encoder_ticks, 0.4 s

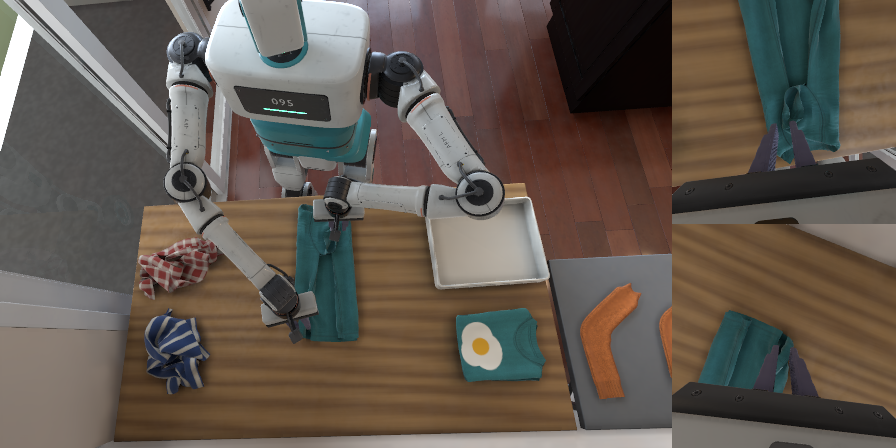R joints 85 -8 -105 46 -92 64 -147, 593 75 872, 22 10 -97, 41 -91 0, 20. L joints 92 40 -114 133 -106 69 -73, 297 124 872, 1 -7 -100, 21 -97 7, 22. Torso joints 402. Base. Camera 598 244 1899, -28 -12 -95, -17 98 -7
3012,1952,851,2577,1005,2779,379,20,3091,2506,750,3562,838,2829,1223,22,402,0,0,2048

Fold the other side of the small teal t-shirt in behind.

3019,1989,847,2620,999,2775,405,20,3090,2484,757,3547,847,2829,1210,22,402,0,0,2077
